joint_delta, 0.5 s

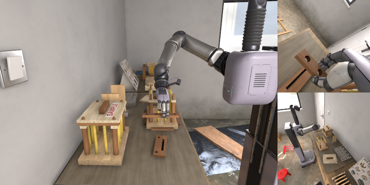R joints 125 34 48 118 136 27 138, 392 28 168, 0 1 -100, 2 100 1, 19, tips 13 22 104, 20 54 105, 5 54 105, -8 36 47. Torso joints 806. Base. Camera 472 759 483, 4 -96 -28, -100 -4 -2

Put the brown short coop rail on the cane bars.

R641770451554504729403486t501512497i499494498m500494498r500500500 B500500500
